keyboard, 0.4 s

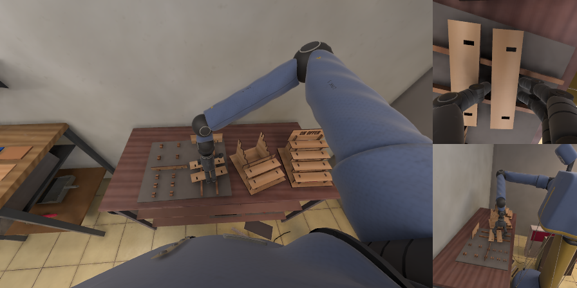R -46 755 387, 1 100 -2, 28 -3 -96, 54, tips 0 -39 176, 15 37 178, -15 37 178. Camera 794, 0 78 62, 100 0 0

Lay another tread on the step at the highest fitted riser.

> w1 x21 thumb 0 13 -3 index 0 -10 -2 middle 0 -10 -2
